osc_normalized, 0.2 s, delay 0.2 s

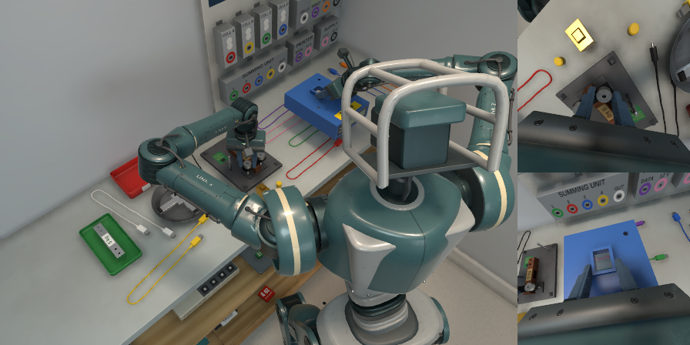R 586 -73 179, 61 34 -71, 49 -87 1, 41. L 449 214 71, 0 0 -100, 33 94 0, 31. Base. Camera -384 357 1003, 64 -14 -76, -23 -97 -2

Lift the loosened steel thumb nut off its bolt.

[0.000, 0.000, 0.000, 0.000, 0.000, 0.000, 0.44, -0.003, 0.002, 0.000, 0.000, 0.000, 0.000, 1.00, 0.000, 0.000, 0.000]
